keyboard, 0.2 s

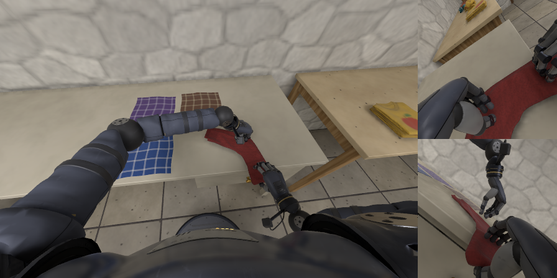R 217 595 224, -18 78 60, -22 -62 75, 53, tips 15 13 124, 21 81 125, 4 82 125, -13 81 122, -28 84 109. L 153 553 374, 0 100 0, -93 0 -37, 8, tips 15 -35 124, 21 -58 125, 4 -58 125, -12 -59 122, -28 -61 109. Base. Head -5 55. Camera 1394, 0 82 57, 100 0 0

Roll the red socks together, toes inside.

R> r2 i2 z8 thumb 0 -3 0 index 0 3 0 middle 0 2 0 ring 0 3 0 little 0 4 0 L> d2 f12
